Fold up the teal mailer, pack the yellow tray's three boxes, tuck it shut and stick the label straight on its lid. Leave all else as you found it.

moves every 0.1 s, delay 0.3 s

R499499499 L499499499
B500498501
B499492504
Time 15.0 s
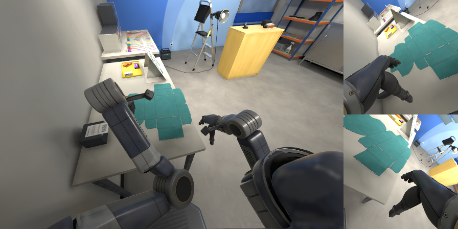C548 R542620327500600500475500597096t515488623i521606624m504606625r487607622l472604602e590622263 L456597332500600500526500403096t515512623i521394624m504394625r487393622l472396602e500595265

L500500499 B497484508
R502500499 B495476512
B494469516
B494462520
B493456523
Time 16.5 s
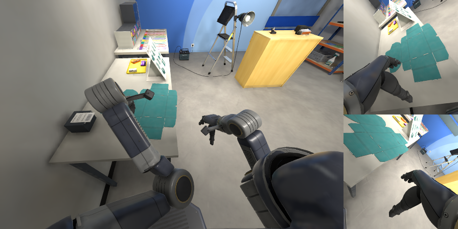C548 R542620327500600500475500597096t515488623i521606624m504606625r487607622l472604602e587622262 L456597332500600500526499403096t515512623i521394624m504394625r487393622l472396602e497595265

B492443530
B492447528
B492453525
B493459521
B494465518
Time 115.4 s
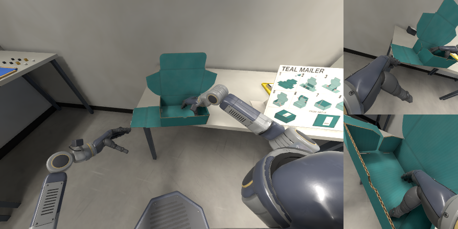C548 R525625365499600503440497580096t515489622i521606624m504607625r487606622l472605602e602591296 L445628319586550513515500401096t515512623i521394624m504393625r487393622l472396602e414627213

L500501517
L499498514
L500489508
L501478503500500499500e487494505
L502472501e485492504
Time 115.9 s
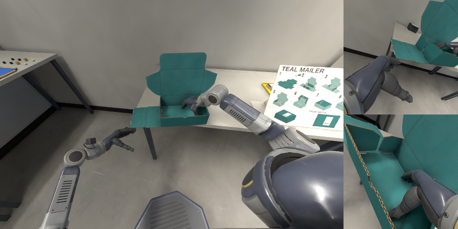C548 R525625365499600503439497580096t515489622i521606624m504607625r487606622l472605602e602591296 L447635327586550512514500401096t515512623i521394624m504393625r487393622l472396602e414628218

L504470500500500499500e486492505
L507470501e487493507
L511472502e487493509
Rm500492502 L515474503500499501500e487492512
L517476504500499502500e487491514
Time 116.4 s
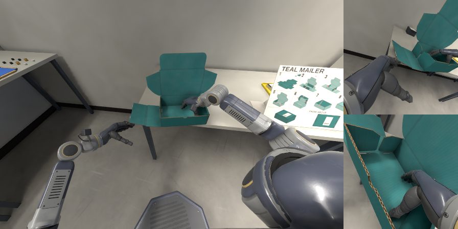C548 R525626365499600503439497580096t515489622i521606624m504607625r487606622l472605602e603591296 L449622328586549512514499401096t515512623i521394624m504393625r487393622l472396602e407624222

L519477506500499504500
L521479508500499505500
L521480511499501506500i501500500
L520480514499504506500
L519481517500506506500
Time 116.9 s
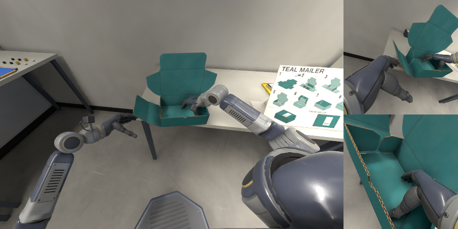C548 R525626365499600503439497580096t515489622i521606624m504606625r487606622l472605602e603591296 L457609331584553513516500401096t515512623i521394624m504393625r487393622l472396602e399619230

L519484518501507506500
L523488519505510506500e496479535
L526492518510514506500e502484531
L524495517513516506500i501499499e506490526
L519497516514517506500
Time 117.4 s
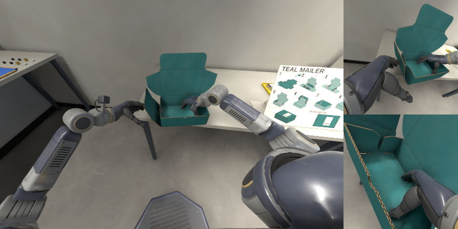C548 R525626365499600503439497580096t515489622i521606624m504606625r487606622l472605602e603591296 L467599339578562505506501400096t515512623i521395624m504393625r487393622l472396602e391607250

L513499514514517508500i501500500
L508502512513517509500i501501501
Rm501493501 L506503511512516509500i500503501
L506505509512516510500i500504501
L506506509512516511500i500504501
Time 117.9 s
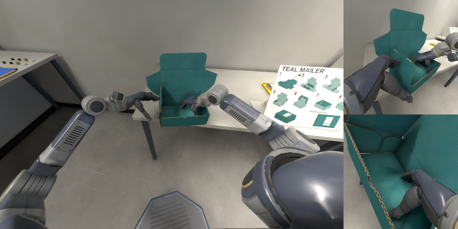C548 R525626365499600503439497580096t515489622i521606624m504606625r487606622l472605602e603591295 L477598347569572498473523406096t515512623i521395624m504393625r487393622l472396602e394601265

L506507509512516510500i500504501
L506508509512516509500i500505501
Rm500493502 L506508509512516509500i499504501
L506509509512517509500i499500500
L506509509512518508500i500494499m499499500e512491516
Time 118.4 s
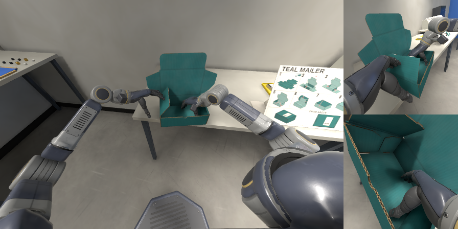C548 R525626365499600503440497580096t515489622i521606624m504606625r487606622l472605602e603591296 L480601353553585497439536429096t515512623i521400626m504394625r487393622l472396602e400596275

L506510509512518508500i500493499e512489516
Rt500503501 L505511509511517509500i500495499m500498500
L504511509510517509500
L503512509509518510500
L502512510508519511500m500499500
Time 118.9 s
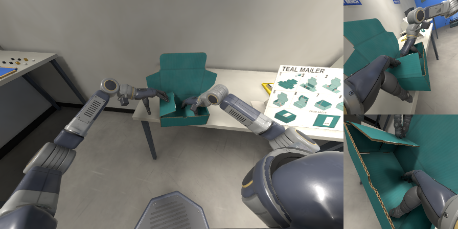C548 R525626365499600503439497580096t515489622i521606624m504606625r487606622l472605602e603591296 L482605358541591502418538458096t515512623i521396625m504395625r487393622l472396602e405593282

L502511509506518511500
L501507506504511507500
hold
Lm500501500
L500501500
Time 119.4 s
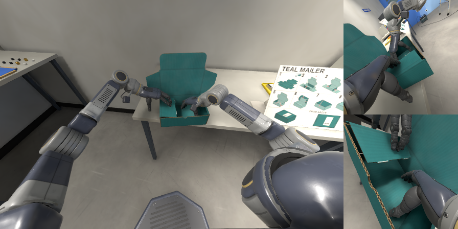C548 R525626364499600503440497580096t515489622i521606624m504606625r487606622l472605602e602591295 L483611363525597504404525492096t515512623i521394624m504393625r487393622l472396602e415584292

Li501500500
hold
Rm500494502 Lm500501500
Li500501500
Lm500502500
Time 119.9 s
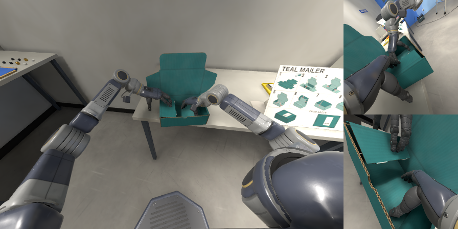C548 R525626364499600503440497580096t515489622i521606624m504606625r487606622l472605602e602591295 L482612363524597505403525494096t515512623i522394624m504393625r487393622l472396602e417584293

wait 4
Lm500501501
Lt500496501i499509503m500506501r500504500l500503502
L498503499499500502500i500510502r500505500
L497505499499500503500t500494501m500505500r500505500l500503502
L496506499499500503500t500493500i500501500m500499499r500505500l500504502
L495506498499500503500r500505500
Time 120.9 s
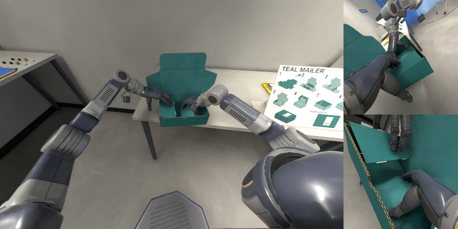C548 R525626364499600503439497580096t515489622i521606624m504606625r487606622l472605602e602591295 L482612363524597505403524493096t515509624i521399625m504397626r487397622l472398604e417583293

L494506498499500503500t500495500m500499500r500505500l500503502
L495506498499500503500t500494500i500502501r501500500
L495506498499500504500t500493500r501500500l500503501
L495506498499500504500t500494500l500505502
L495506497498500503500t500493500r500501500l500506502
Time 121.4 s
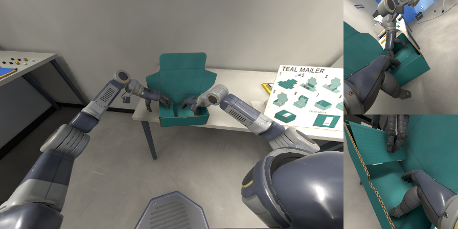C548 R525626364499600503439497580096t515489622i521606624m504606625r487606622l472605602e602591295 L480614362520598503402520493090t515501624i521396624m504395625r487401621l472402606e416583293

Rm500494501 L495506497498500503500t499492500l500506501
Lt499492500l500501500
Lt500492500l501500500
Lt500494500
Lt500495500
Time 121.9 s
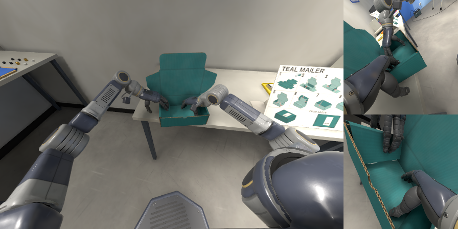C548 R525626364499600503439497580096t515489622i521606624m504607625r487606622l472605602e602591296 L478616362515599501401515493077t515489624i520398625m504396625r487400621l472410609e416583293

Lt500496500l500501500
R500506498 L500503499499500502500
R499504498 L502504499t500498500
R499503498 L502505499499500503500
L502505499500500503500t500499500
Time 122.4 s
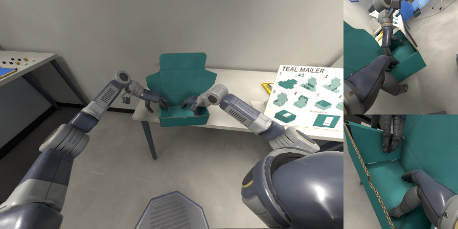C548 R525626364499600502439497580096t515489622i521606624m504607625r487606622l472605602e602591296 L479617362514599501401514493069t515481624i521398625m504396625r487400621l472409609e416583293

L502505499500500503500t500502500i500502500m500501500r500501500l500493497
L503505499499499503500t500496499i500505501m500503500r500502501l499492497
L503504500499499503500e503494503
Rm500494502 L503503500500500503500
Lt500498500i500504501m500502501l500499500
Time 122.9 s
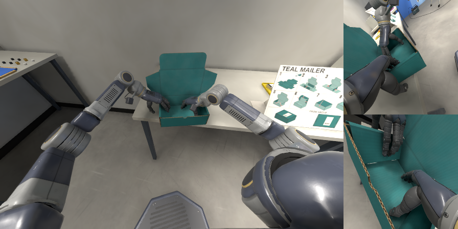C548 R525625364499600502440497580096t515490623i521606624m504606625r487606622l472605602e602591295 L480618361510599501401510493068t515481624i521398625m504397625r487400621l473409608e417582294

Lt500498500i500504500r500499500
Rt501502500 L499501499i500504501m500502500r500499500
Li500504501l500498499
Rm501494501 Lt500499500i500504501m500502500
L502500499t500499500
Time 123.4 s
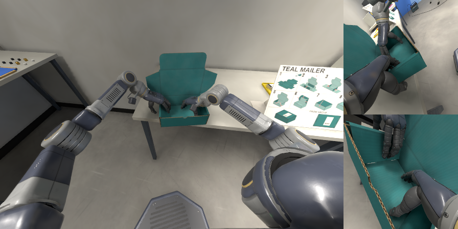C548 R525625364499600503440497580096t515490623i521606624m503606626r487606622l472605602e602591295 L481619361507600501401507492060t515476623i521401625m504400626r488401622l472403606e418581294

L506500500500500501500i500504500l500498499
Rm501495501 L508500500t500499500l500498499
L508500500500500501500t500499500i500503500l500498499
L508500500t500499500m500501500l500498499
L508500500500500501500t500499500
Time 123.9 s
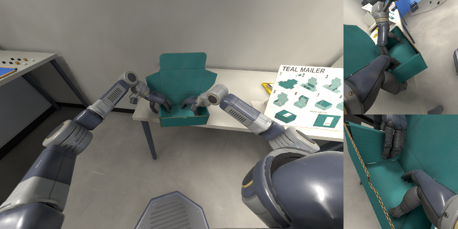C548 R525625364499600502440497580096t516491622i521606624m504606626r487606622l472605602e602591295 L483619362507600501401507492056t515474623i521404626m504402626r487401622l472400605e420580295

L505499499
Lt500496499i500502500
Lt500494499m500501500
Lt501492499i500503501
Lt501491498i500504501m500502500
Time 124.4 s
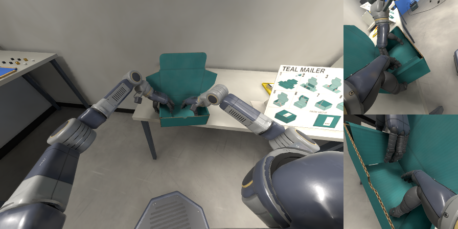C548 R525625364499600502440497580096t516491622i521606624m504606626r487606622l472605602e602591295 L487619362505600500400505492057t515476624i521406626m504403626r487401622l472398604e422580296

Lt501490498i500505501m500502500
Rm501496500 Lt501489497i500505500m500502500
Lt501488497i500505500m500502500r500501500
Lt501487497i500505500m500502500
Lt501486496i500506500m500503499
Rm501497501 Lt501484496i500507500m500503500r500501500l500501500
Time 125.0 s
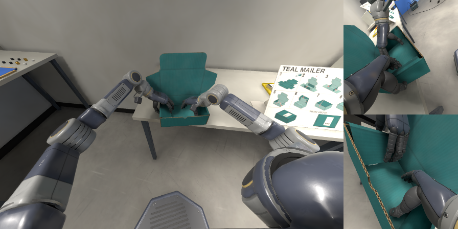C548 R525625364499600502440497580096t515491622i521606624m504606625r487606622l472605602e602591295 L486619362505600500400505492052t516474624i521408626m504405626r487401622l472398604e422580296

Lt501483495i500507500m500503500
Rm501499501 Lt501482495i500507500m500503500r500502500l499499500
Lt501482495i500508500m500504500l499497499
Rm502500501 Lt501482494i500509500m500504500r500502500l500505503
Lt501482494i500510500m500505500r500502500l500499500
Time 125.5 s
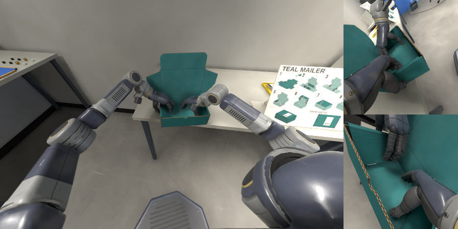C548 R525625364499600502440498580096t515491622i521606624m504604625r487606622l472605602e602591295 L486620362505600500400505492043t516469623i521412626m504409625r488402622l473399604e422580296

Rm502501501 L501498500t500482493i500511499m500505499r500502500l500501500
L499498500500500498500t500482493i500511499m500505499r500503500l500502501
Rt502501500 L498497499500500497500t501481492i500511498m500505499
Rm501501501 L498497499500500497500t501481492i500510499m500504500r500503500l500502501
L497497499501500497500t501481492i500511498m500504500r500503500l500502501
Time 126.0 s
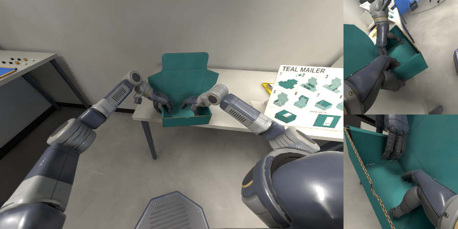C548 R525625364499600502440498580096t515491622i521606624m504605625r487606622l472605602e602591295 L486620362505600500400505492029t517461622i521419626m504416625r488405622l472400605e422580296

L497497499501500497500t501481492i500513498r500503500
Rm501501501 L497497499t502480491i500515497m500505499r500504500l500502501
Lt502480491i499516497m500506499r500504500
R499504498498499499500 Lt502479490i499517497m500507499r500504500l500502501
Lt502478489i499518497r500504500l500502501
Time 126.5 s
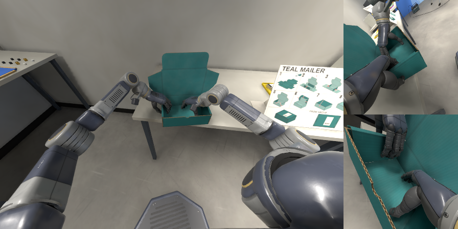C548 R525625364499600503440497580096t516492622i521606624m504606626r487606622l472605602e602591295 L484620362510600501401510492020t516456621i521421625m504420625r488410622l472404607e420582294

Lt503477488i500519497m500507499r500504499
Rm500501500 Lt503476487i500520496m500508498r500505499l500502501
Lt503475487r500505500l500502501
Rt499500500m500502500 L499497499r500505500l500502501
L499496499m500508498r500505500l500502501
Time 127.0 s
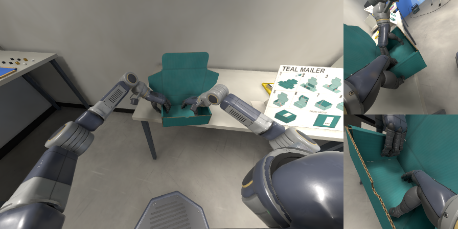C548 R525625364499600503439497579096t517492622i521606624m504606626r487606622l472605602e602591295 L484620362510600501401510492019t516455622i521421625m504421625r488416622l473407608e420582294

Li500520496m500509498r500505500l500502501
hold
Lt503475486i499519495r500504500l500502501
Lm501507498r500504499
L498499499500500499500t503475486r500504499
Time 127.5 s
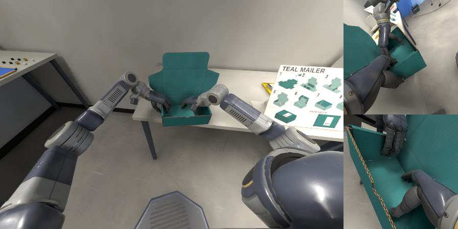C548 R525625364499600503439497579096t516492622i521606624m504606625r487606622l472605602e602591295 L484619362510600501401510492015t516454621i521424625m504423624r488423621l473410609e420582295

L496499498500500498500i500516496r500504500
L495499498500500497500t503477487m500505499r500503500
Rm501503500 L495499499500500497500t503478488i500516496m500505499r500503500
Rt499500500 L494499499500500497500m500505499r500504499l500501500
L493498499
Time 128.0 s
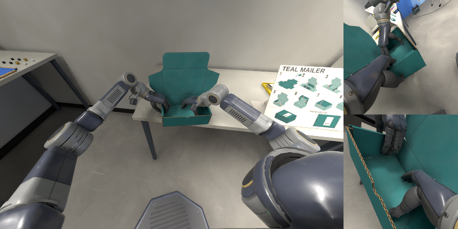C548 R525625364499600503439497579096t516492622i521606624m504606625r487606622l472605602e602591295 L483620362511599501401511492008t516450621i520428624m505427623r488427621l473412610e419583294

L495498499500499498500i500516496m500505498l500503501
Rm499500501 Lt502479489m500505499r500504500l500503501
Rm498499501
Rm498498501 Lt502478488l500502500
Rm497498501 Lt502477487i499516496m500505499r500504499
